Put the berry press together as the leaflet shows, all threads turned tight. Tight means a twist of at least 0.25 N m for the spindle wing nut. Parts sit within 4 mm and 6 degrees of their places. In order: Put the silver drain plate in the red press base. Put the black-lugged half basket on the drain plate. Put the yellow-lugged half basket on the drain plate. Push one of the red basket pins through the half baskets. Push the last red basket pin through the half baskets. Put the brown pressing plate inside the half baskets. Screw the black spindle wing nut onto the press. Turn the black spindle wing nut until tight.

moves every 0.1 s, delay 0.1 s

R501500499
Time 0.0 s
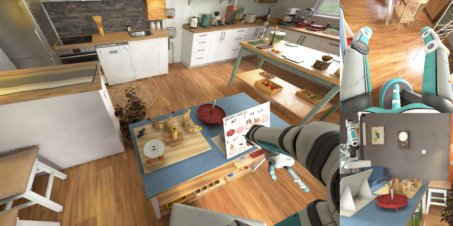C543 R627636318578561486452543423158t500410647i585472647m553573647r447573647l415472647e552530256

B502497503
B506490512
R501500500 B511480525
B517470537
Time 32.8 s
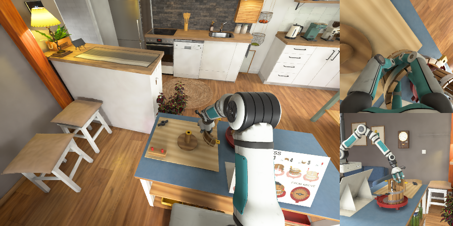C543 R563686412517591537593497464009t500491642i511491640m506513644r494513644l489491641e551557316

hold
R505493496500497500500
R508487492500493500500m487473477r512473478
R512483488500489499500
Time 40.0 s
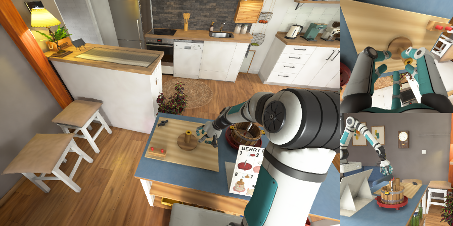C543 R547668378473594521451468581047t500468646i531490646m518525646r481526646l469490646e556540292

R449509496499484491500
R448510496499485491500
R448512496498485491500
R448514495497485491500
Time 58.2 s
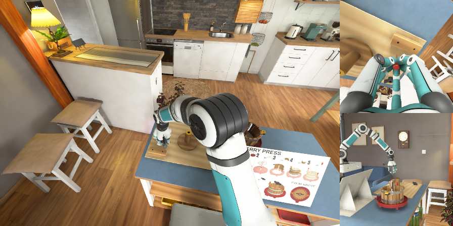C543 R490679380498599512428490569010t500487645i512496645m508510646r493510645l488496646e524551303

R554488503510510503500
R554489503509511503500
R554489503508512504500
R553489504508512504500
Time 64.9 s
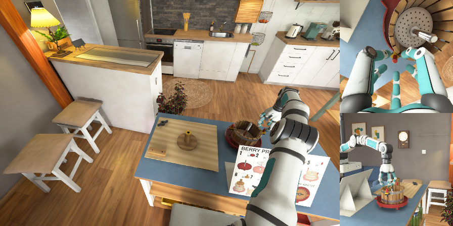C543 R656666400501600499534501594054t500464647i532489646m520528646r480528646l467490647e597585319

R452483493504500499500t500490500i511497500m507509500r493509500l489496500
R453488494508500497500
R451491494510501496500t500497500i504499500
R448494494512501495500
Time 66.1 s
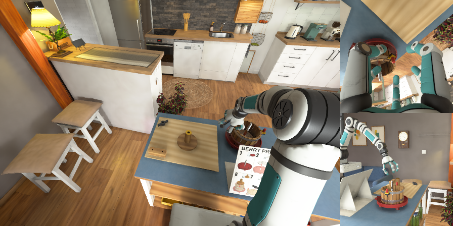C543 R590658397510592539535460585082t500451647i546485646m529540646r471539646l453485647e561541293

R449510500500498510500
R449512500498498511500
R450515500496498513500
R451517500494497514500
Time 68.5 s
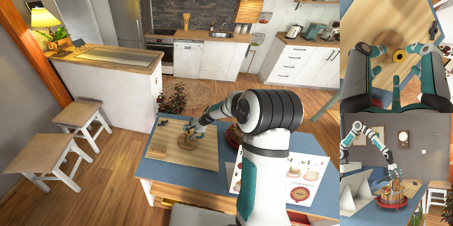C543 R536679397471592526541488590079t500453647i546485646m528539646r472539647l455485647e552549307

R492525506t500511500i489503500m493491500r506491500l510503500
R494521505t500511500i489503500m493491500r507491500l511504500
R496515502t500511500i489503500m493491500r507490500l511504500
R498507501t500511500i489504500m493491500r507490500l511504500
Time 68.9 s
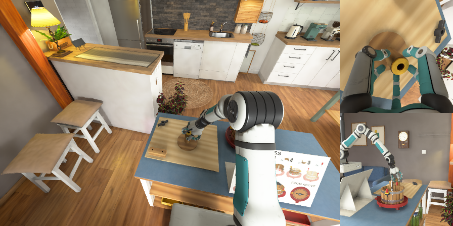C543 R532689400471592525541489591054t500466647i533489647m521529647r479529647l466489647e551556314

Rt500502499i497501499m498498499r502498499l503501499
Rt500505497i492503496m495492496r505494496l509503496
Rt500511494i483506491m490485491r509487492l518506491
Rt500515493i478507488m487481488r512483489l523507488
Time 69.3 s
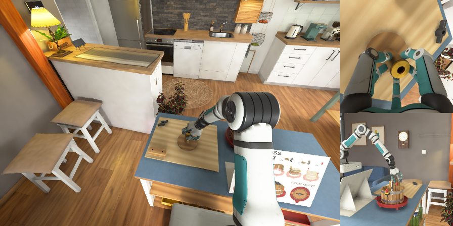C543 R532690400471592525541489591042t500472646i529490646m518525646r483523646l471491646e550557315

hold
Rl521507489
Rm488482490r511485491
hold
R501497499i480508490
R501492499
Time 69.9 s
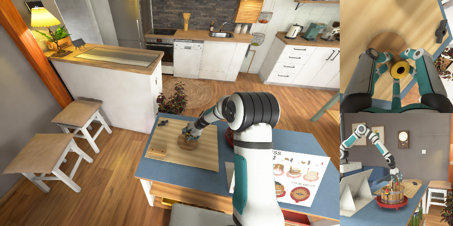C543 R532690400471593524541489591040t500473645i528490645m517524645r484522645l472491646e550557315

R501486499
R500480499
R501477498
R501480499
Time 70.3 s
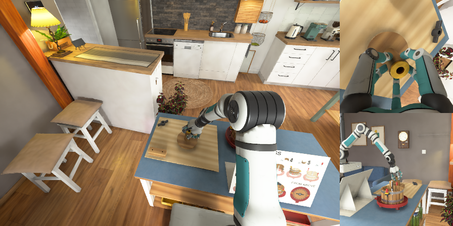C543 R532684400471592525541488591040t500473645i527490645m517524645r484522645l472492645e550554313

R501485499m489483490r511485491l521505489
R501491499
hold
hold
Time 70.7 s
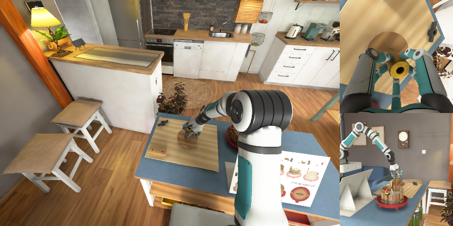C543 R532679400471592525541488591040t500472645i527490645m516524645r484522645l472492645e550552310

hold
R506492499501501500500m490482490l521504490
R513485499500502500500
R524478496500504500500
R534475494500506500500
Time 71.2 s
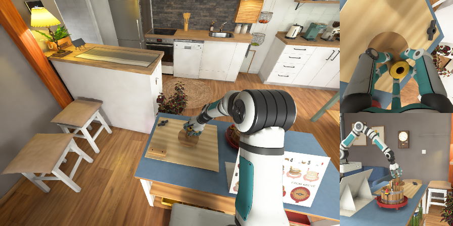C543 R534677400471592525542488590040t500472645i527490645m517524645r484522645l473491645e551550308

R542472492499508499500
R546472493499510499500
R548472493499512499500
R549473494499513499500
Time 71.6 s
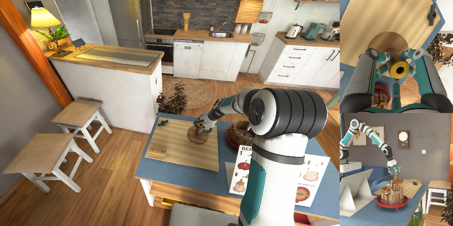C543 R551666398475593528552489584040t500472645i527490645m517524645r484522645l473491645e556545301

R549473496499514499500
R549474497499514499500
R550474498499514499500
R550475499499514500500
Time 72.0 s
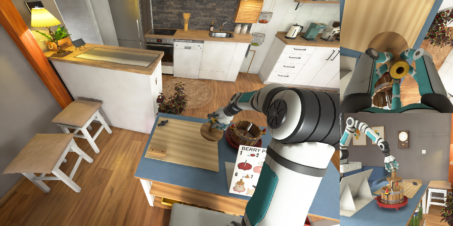C543 R572655397482593531568489572040t500472645i527490645m517524645r484522645l473491645e561541294

R550475500499514500500
R550476501499513499500
R551477502499512499500t500514493i480508489m491482491r511486492l521503490
R551479503499511500500
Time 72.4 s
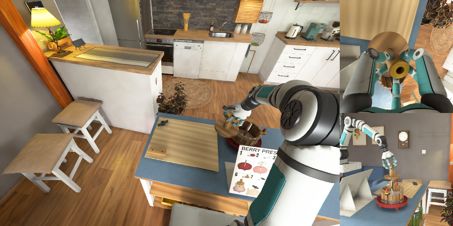C543 R594645397489594532582490557040t500472645i527490645m517524645r484522645l473491645e566541292

R552480505500509500500
R552483506500508499500
R550488508
R546493510
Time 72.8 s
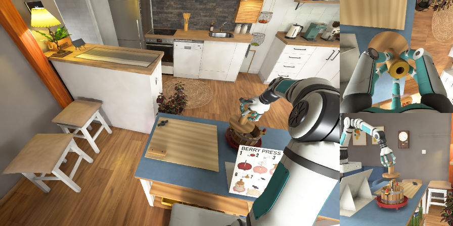C543 R617637400494594532589491545040t500472645i527490645m517524645r484522645l473491645e574545295

R538501510
R527508509
R515510506
R507507504
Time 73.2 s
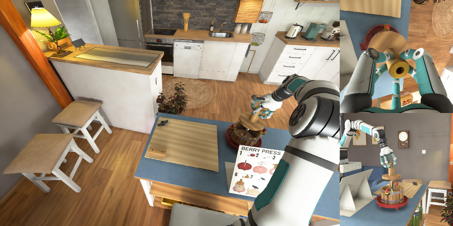C543 R633638404494594532589491544040t500472645i527490645m517524645r484522645l473491645e582553301

R502503501
hold
hold
hold
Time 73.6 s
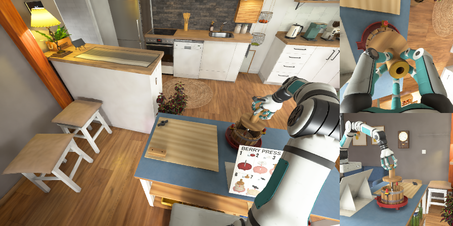C543 R635641405494594532589490544040t500472645i527490645m517524645r484522645l473491645e584555303

hold
hold
R498498500
hold
hold
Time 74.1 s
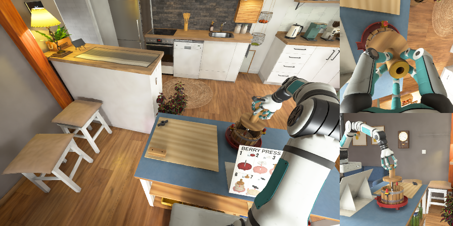C543 R635641406495594533589490544040t500472645i527490645m517524645r484522645l473491645e584555303

Rm492482491l521502490
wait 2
R500501498499500500500
R500504498
R500508498
R500511498
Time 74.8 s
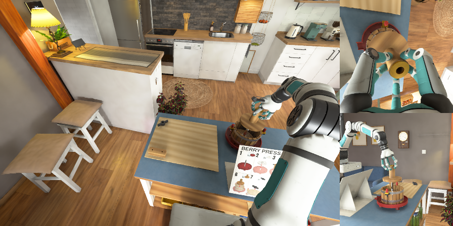C543 R635642405495595532589490544040t500472645i527490645m517523645r484522645l473491645e584555303

R500517498
R500522499
R500531499
R499538499
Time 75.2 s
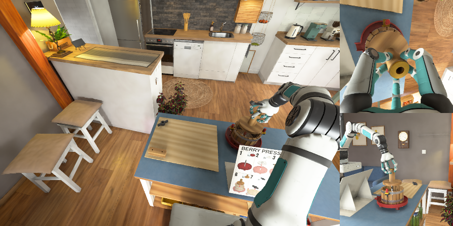C543 R635650405494595532589491544040t500472645i527490645m517523645r484522645l473491645e585557305

R499542499
R500540499
R500532498
R499522498
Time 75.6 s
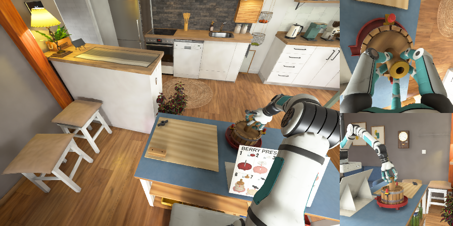C543 R635668405494595531589491544040t500472645i527490645m517523645r484522645l473490645e588563309

R499514498
R500510499t500515492m493482491l521503490
R500504499
hold
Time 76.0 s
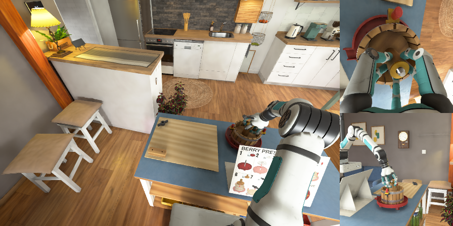C543 R635676405494595532589490544040t500472645i527490645m517523645r484522645l473490645e589566311

hold
R499499499t500508496i489504495m496490496r505493496l511502495
R500498499t500500501i499500500m499500500r500499500l501500500
R500498499t500499500i501500500m500501500r500501500l499500500
